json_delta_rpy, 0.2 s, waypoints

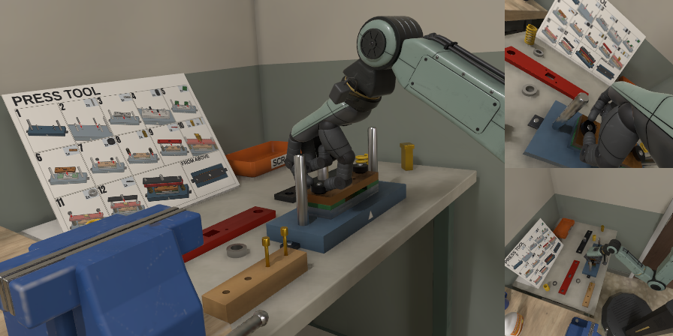R 396 274 71, 1 0 -100, 77 64 1, 11, tips 17 35 129, 24 75 131, 8 54 76, -14 51 67. Base. Camera -358 383 306, 97 0 -24, -2 -100 -8

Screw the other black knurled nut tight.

{"arm": {"position": {"x": -0.1, "y": -0.1, "z": -1.1}, "rotation": {"roll": -0.5, "pitch": 0.2, "yaw": -6.0}, "grip": 0.00, "thumb": {"thumb_x": 8.2, "thumb_y": 16.8, "thumb_z": -8.9}, "index": {"index_x": 2.5, "index_y": -16.8, "index_z": -8.7}, "middle": {"middle_x": 0.0, "middle_y": -0.8, "middle_z": 0.5}, "ring": {"ring_x": 0.0, "ring_y": 0.0, "ring_z": -0.1}}}
